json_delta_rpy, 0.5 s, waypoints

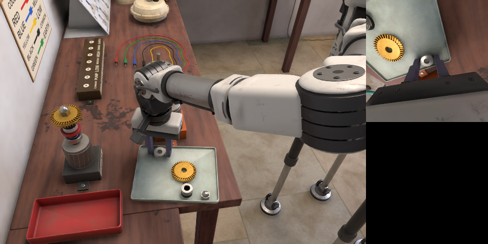R 675 -81 18, -1 -1 -100, 87 -50 0, 37. Camera 785 413 609, -24 -68 -70, -95 32 1

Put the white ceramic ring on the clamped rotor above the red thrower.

{"arm": {"position": {"x": 0.0, "y": 0.1, "z": 0.1}, "grip": 0.19}}
